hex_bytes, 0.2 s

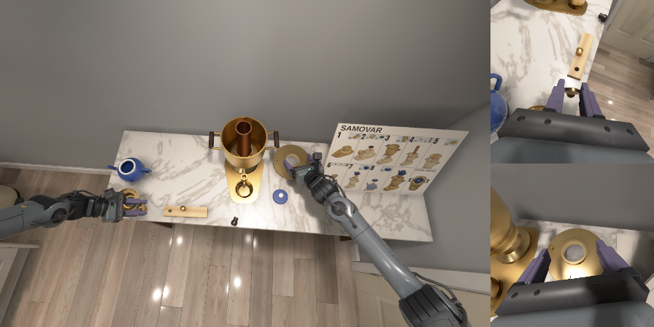R 206 834 334, -21 62 75, 96 0 28, 88. L -373 834 150, 70 71 10, 14 0 -99, 30. Base. Head 5 69. Camera 917, 0 93 36, 100 0 0

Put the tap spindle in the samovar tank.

80080080080080080011196D7C78CA9078006FCFFF800800800800800
